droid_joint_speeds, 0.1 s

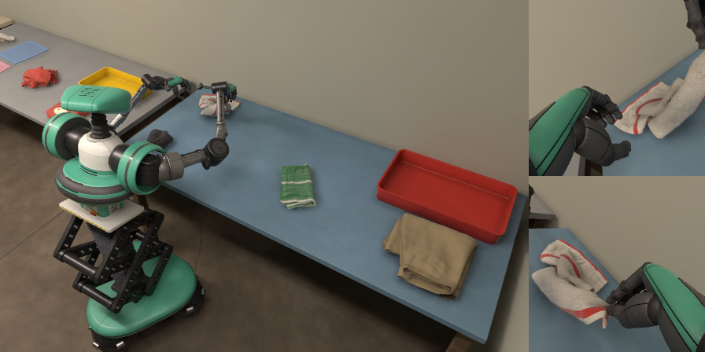R joints 86 25 -49 71 52 -62 15, 751 -100 151, 21 14 -97, 91 33 24, 0, tips 16 41 124, 23 54 127, 4 50 126, -13 47 122, -28 49 109. L joints 61 18 -22 93 23 -71 18, 713 124 143, 36 -15 -92, -91 15 -38, 35, tips 15 -22 124, 21 -72 125, 4 -72 125, -12 -73 122, -27 -74 109. Torso joints 147. Base. Camera -672 -1183 1296, 62 38 -68, 50 -87 -3

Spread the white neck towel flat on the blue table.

[0.02, 0.00, 0.01, -0.02, 0.02, -0.01, -0.03, 1.00, 0.000, 0.000, 0.000, 0.000, 0.000, 0.000, 0.000, 0.000, 0.000, 0.000, 0.000, 0.000, 0.000, 0.000, 0.000, 0.00, 0.00, 0.00, -0.01, 0.00, 0.00, 0.00, 0.63, 0.000, 0.000, 0.000, 0.000, 0.000, 0.000, 0.000, 0.000, 0.000, 0.000, 0.000, 0.000, 0.000, 0.000, 0.000, 0.000, 0.000, 0.000, 0.00]
